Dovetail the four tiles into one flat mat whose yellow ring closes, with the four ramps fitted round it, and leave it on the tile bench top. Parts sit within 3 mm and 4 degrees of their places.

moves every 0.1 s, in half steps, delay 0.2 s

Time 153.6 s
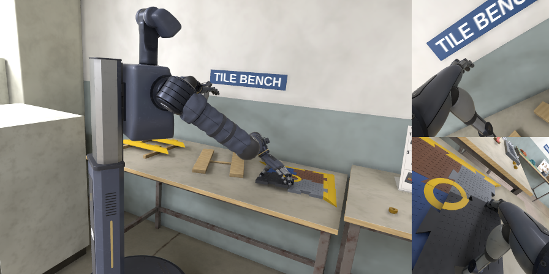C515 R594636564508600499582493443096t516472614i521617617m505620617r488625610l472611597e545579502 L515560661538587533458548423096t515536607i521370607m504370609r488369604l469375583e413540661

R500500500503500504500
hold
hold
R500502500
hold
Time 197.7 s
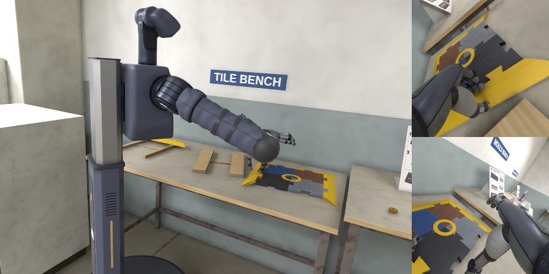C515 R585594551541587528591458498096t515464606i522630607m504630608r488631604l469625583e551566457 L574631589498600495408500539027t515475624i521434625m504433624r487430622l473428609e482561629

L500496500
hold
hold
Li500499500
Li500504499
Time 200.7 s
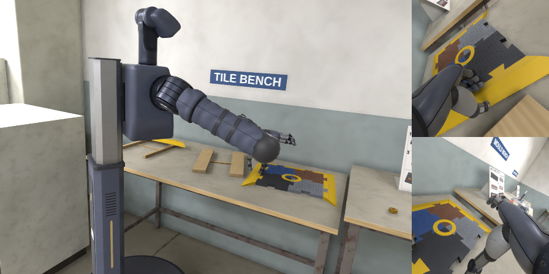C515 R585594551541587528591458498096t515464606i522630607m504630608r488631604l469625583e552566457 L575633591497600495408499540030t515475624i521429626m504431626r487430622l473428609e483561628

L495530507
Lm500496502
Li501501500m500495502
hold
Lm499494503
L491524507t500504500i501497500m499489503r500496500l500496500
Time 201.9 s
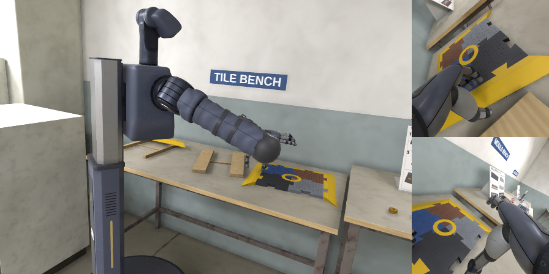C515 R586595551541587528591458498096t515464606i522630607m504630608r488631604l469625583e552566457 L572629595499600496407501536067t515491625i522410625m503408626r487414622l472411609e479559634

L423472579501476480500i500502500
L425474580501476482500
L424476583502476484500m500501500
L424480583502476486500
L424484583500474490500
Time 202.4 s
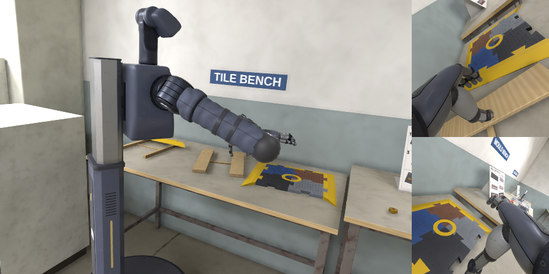C515 R585594551541587528591458498096t515464606i522630607m504630608r488631604l469625583e551566457 L553620616520598499403519514068t515494624i521412626m504411625r487412622l472410609e450557653

L426488582501474494500
L426490584500474498500
L424492585498474498500e418472507
L424496583498474498500
L423498581498476500500
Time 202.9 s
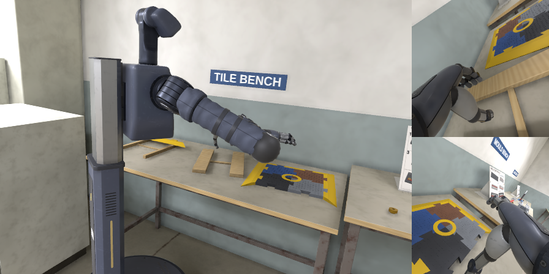C515 R585594551541587528591458498096t515464606i522630607m504630608r488631604l469625583e551566457 L534615639528596505404528492067t515494624i521412625m504412625r487412622l472410609e422557658

L419500577498474500500
L414500574500474498500
L411502566500474498500
L406502563498474500500
L404502559498474500500
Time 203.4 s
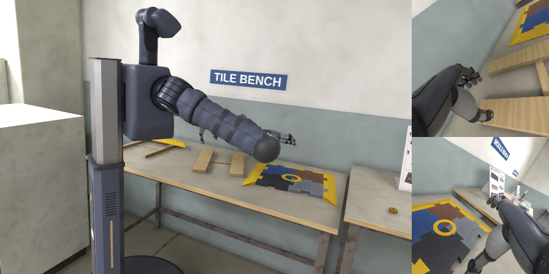C515 R585594551541587528591458498096t515464606i522630607m504630608r488631604l469625583e552566457 L512614661527596510410529469067t515494624i521412625m504412625r487412622l472410609e401549657

L404504557500474500500
L403506555498474500500
L403508555496474501500
L403510555496474501500
L403512555494474501500
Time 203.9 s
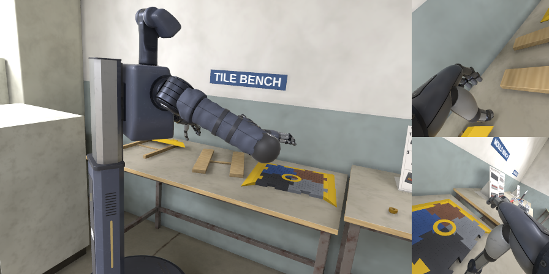C515 R585594551541587528591458498096t515464606i522630607m504630608r488631604l469625583e552566457 L487615677525596515420529447067t515494624i521412625m504412625r487412622l472410609e385537652

L404514557490474502500
L402514558488474502500
L402516558488474502500
L403514555490474502500
L409514552490476502500
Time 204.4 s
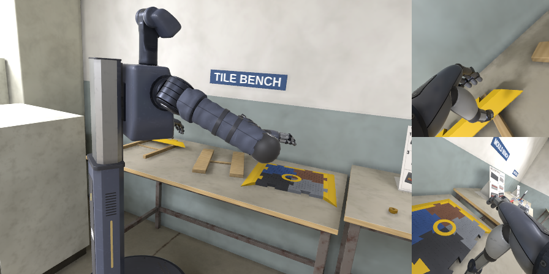C515 R585594551541587528591458498096t515464606i522630607m504630608r488631604l469625583e552566457 L461618693520597514435524428067t515494624i521412625m504412625r487412622l472410609e377526648

L418512547490478502500
L437510536494484501500
L457506525496488501500
L480502513
hold
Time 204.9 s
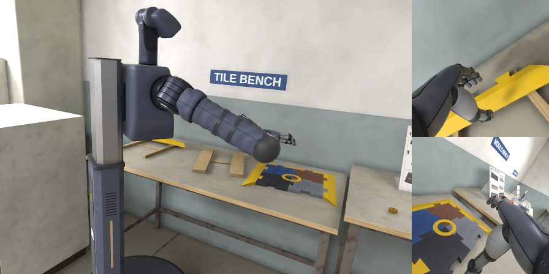C515 R585594551541587528591458498096t515464606i522630607m504630608r488631604l469625583e552566457 L438622706517598509451516414067t515494624i521412625m504412625r487412622l472410609e374523645

hold
hold
hold
L502518498504500497500
L503534495506502497500
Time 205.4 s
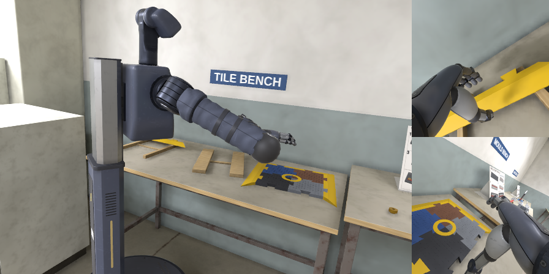C515 R585594551541587528591458498096t515464606i522630607m504630608r488631604l469625583e552566457 L436622708517598508453515413067t515494624i521412625m504412625r487412622l472410609e374523645

L505538495
L502534498502500500500
L502526500
L500518500
L500510498
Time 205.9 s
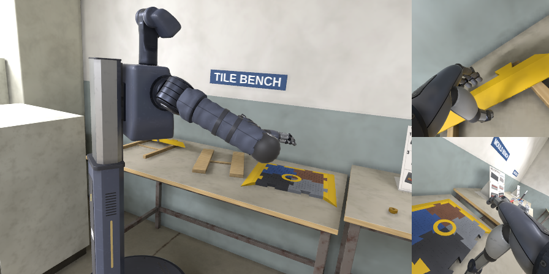C515 R585594551541587528591458498096t515464606i522630607m504630608r488631604l469625583e552566457 L437630707518598511453519414067t515494624i521412625m504412625r487412622l472410609e374529646

hold
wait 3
Lt500495500i500505500m500505500r500505500l500507501
hold
Lt500495500i500505500m500505500r500505500l500506500
Lt500496500i500505500m500505500r500505500l500504500
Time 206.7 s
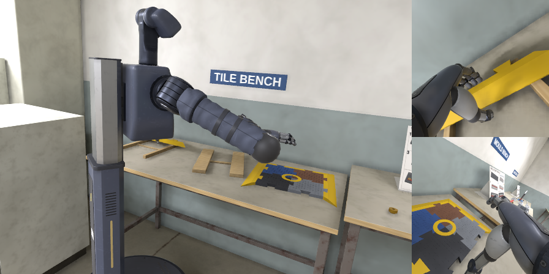C515 R585594551541587528591458498096t515464606i522630607m504630608r488631604l469625583e552566457 L437632707518598511453519414065t515493624i521413625m504413625r487413622l472412609e375531646

Lt500496500i500505500m500505500r500505500l500504500
Lt500496500i500499500m500501500r500500499l500505500
Lt499500500i500501500r500501500l500503500
Lt500492499i500505499m500502499
Lt501484498i500510499m500506499r500502500
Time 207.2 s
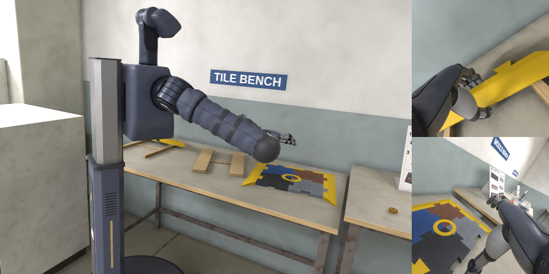C515 R585594551541587528591458498096t515464606i522630607m504630608r488631604l469625583e552566457 L437632707518598511453519414054t515488624i521419626m504419626r487419622l472421609e375531646

Lt502479497i500512499m500507499r500503499
Lr500504499
Lt501478497i499513499m500508499l500502500
Lt501478496
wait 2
Le493506497
Re498502500 Le489512492
hold
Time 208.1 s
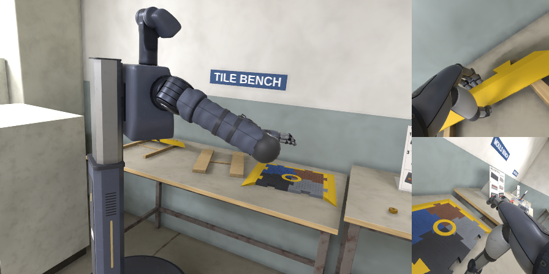C515 R585594551541587528591458498096t515464606i522630607m504630608r488631604l469625583e552566457 L437632707518598511453518414050t515485624i521420626m504420626r487419621l472424609e375531646

Re498500502 Le489514492
hold
Re500500502 L500500500e486518488
Le486520486
Le486520486
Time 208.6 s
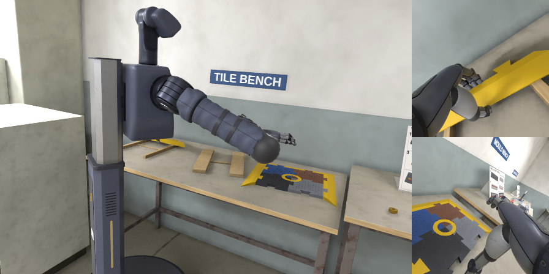C515 R585594551541587528591458498096t515464606i522630607m504630608r488631604l469625583e551567457 L437632707518598511453518414050t515485624i520420626m504420626r487420621l472424609e373534645

Le486518486
Le488520488
Le490520489
Le488522486
Le485528482
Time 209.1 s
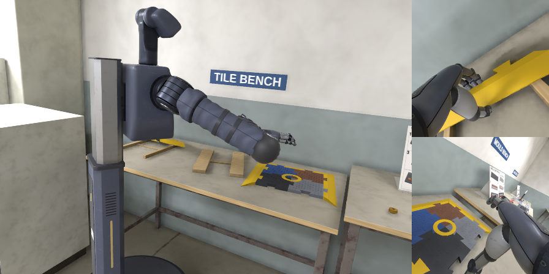C515 R585594551541587528591458498096t515464606i522630607m504630608r488631604l469625583e551567457 L437632707518598511453518414050t515485624i520420626m504420626r487420621l472424609e369539641

Le487528484
hold
Le495512493
hold
hold
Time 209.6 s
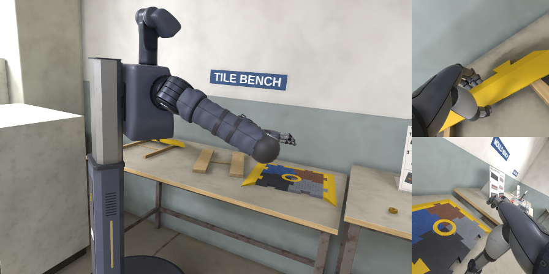C515 R585594551541587528591458498096t515464606i522630607m504630608r488631604l469625583e551567457 L437632707518598511453518414050t515485624i520420626m504420626r487420621l472424609e366544638

hold
L500498500
L502496498
L502492500
L500488500
L500484500
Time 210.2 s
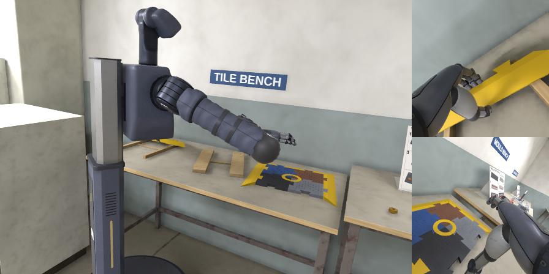C515 R585594551541587528591458498096t515464606i522630607m504630608r488631604l469625583e551567457 L437632707518598511453518414050t515486624i520420626m504420626r487420621l472424609e366545638

L502480498
L502470498
L500462500
L500450500
L500440500
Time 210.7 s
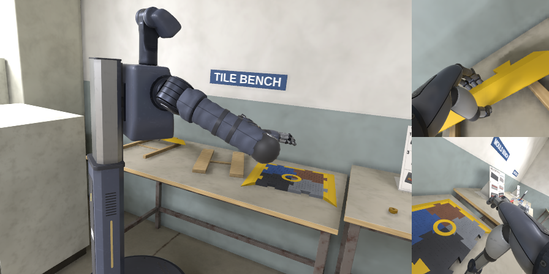C515 R585594551541587528591458498096t515464606i522630607m504630608r488631604l469625583e551567457 L437626707518598511453519414050t516486624i520420626m504420626r487420621l472424609e365542637

L500446498
L500460498t499478496i500513498r501503500
L500478500
hold
hold
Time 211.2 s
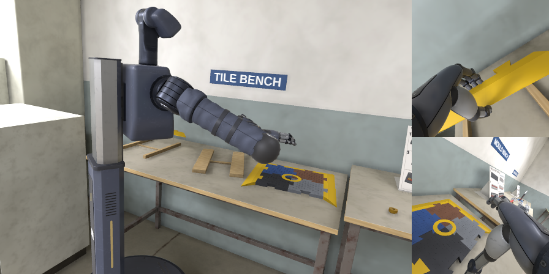C515 R585594551541587528591458498096t515464606i522630607m504630608r488631604l469625583e551567457 L437614707518598511453519414050t515486624i521420626m504420626r487420621l472424609e362535635

hold
hold
B500500494
B500500484
B500500471
R501500496 L504496497 B500500461
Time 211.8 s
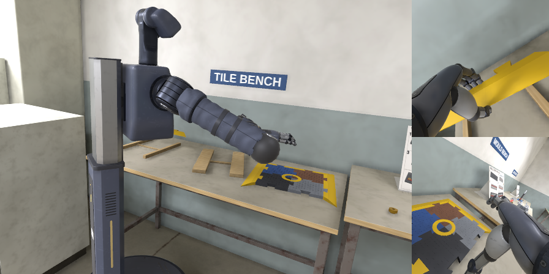C515 R585594549541587527591458497096t515464606i522630607m504630608r488631604l469625583e551567457 L438614707518598511452519414050t515486624i521421626m504420626r488420621l472424609e363534635

L506496497 B500500451
B500500442
L502498500500502500500t501478496i500512498r500503500 B500500434
R502500498 B500500428
L502496498 B500500424
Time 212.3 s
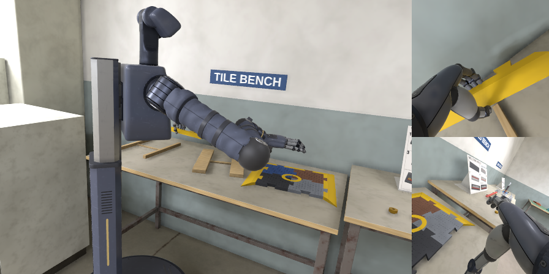C515 R588594523545587520589458481096t515464606i522630607m504630608r488631604l469625583e540567440 L471614704520598507438519424050t515486624i521421626m504420626r488420621l472424609e381535645

R499500496 B500500421
B500500421
B500500421
B500500424
B500500428
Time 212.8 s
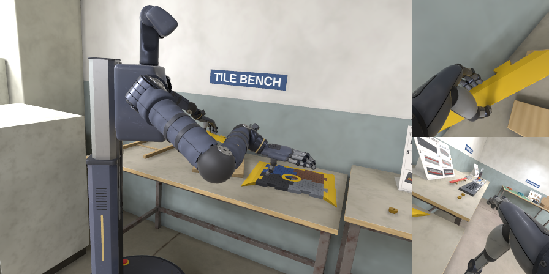C515 R582594479549587506580458457096t515464606i522630607m504630608r488631604l469625583e512566414 L522614686521598501418518445050t515486624i521421625m504420626r487420622l472424609e418534656

B500500435
L498498500 B500500442
B500500451
R500500502 B500500461
L496498503 B500500472
